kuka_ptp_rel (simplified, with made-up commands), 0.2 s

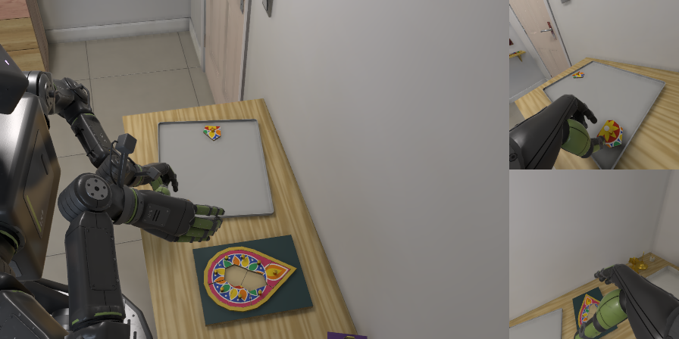R joints 104 48 -69 143 -112 91 -39, 387 -74 449, 33 65 -68, 87 -50 -6, 96, tips 15 -12 123, 21 106 124, 4 106 125, -13 107 122, -28 104 102. L joints 2 48 -51 134 -15 -98 133, 334 244 57, 40 -17 -90, -41 -91 -1, 15, tips 16 -26 125, 15 -68 125, 6 -44 74, -10 -40 66, -21 -39 60. Torso joints 395. Base. Camera 390 -673 1264, 12 63 -77, 99 -9 8

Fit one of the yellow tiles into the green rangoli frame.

L: PTP_REL {A1 1.11, A2 -2.15, A3 -0.37, A4 -3.01, A5 -0.33, A6 1.04, A7 -0.58}
L: GRIP(7.2)
L: SET_thumb({thumb_x -0.1, thumb_y -8.1, thumb_z -2.0})
L: SET_index({index_x 1.0, index_y 5.2, index_z -1.1})
L: SET_ring({ring_x 0.0, ring_y -0.7, ring_z -1.2})
L: SET_little({little_x -0.2, little_y -0.1, little_z -2.0})
